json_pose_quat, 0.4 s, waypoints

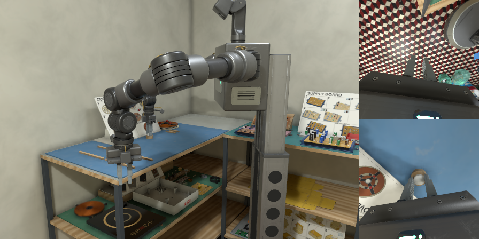R 503 -396 879, 0 0 -100, -49 87 0, 27. L 500 400 913, 0 0 -100, -94 -35 0, 20. Base. Camera 305 1314 1312, 1 -98 -20, -100 -1 -1
{"right": {"position": [0.503, -0.396, 0.879], "rotation": [0.001, 0.256, -0.967, 0.001], "gripper": 0.027}, "left": {"position": [0.500, 0.400, 0.913], "rotation": [0.000, 0.821, -0.572, 0.001], "gripper": 0.020}, "base": [0.000, 0.000, 0.000]}

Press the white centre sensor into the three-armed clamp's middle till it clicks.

{"right": {"position": [0.483, -0.455, 0.914], "rotation": [-0.010, 0.155, -0.988, -0.002], "gripper": 0.018}}
